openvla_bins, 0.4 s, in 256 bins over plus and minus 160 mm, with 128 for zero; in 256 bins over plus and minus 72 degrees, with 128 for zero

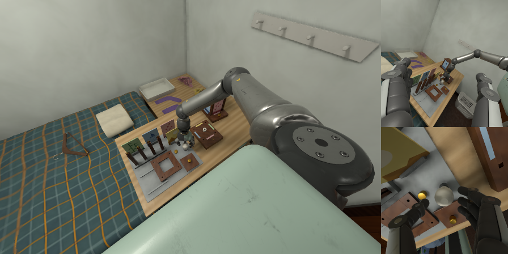R -37 117 881, 0 60 80, 100 -8 5, 58, tips 0 -41 145, 23 35 146, 0 35 146, -23 35 146. L -443 167 234, 41 -67 62, 86 5 -51, 126, tips 0 76 145, 23 -74 147, 0 -74 147, -23 -74 147. Base. Head -35 53. Camera 867, 0 -60 -80

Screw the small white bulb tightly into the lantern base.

128 136 139 128 128 128 47 128 138 128 128 121 128 128 121 128 128 121 128 128 128 128 128 128 128 255 128 128 128 128 128 128 128 128 128 128 128 128 128 128 128 128 128
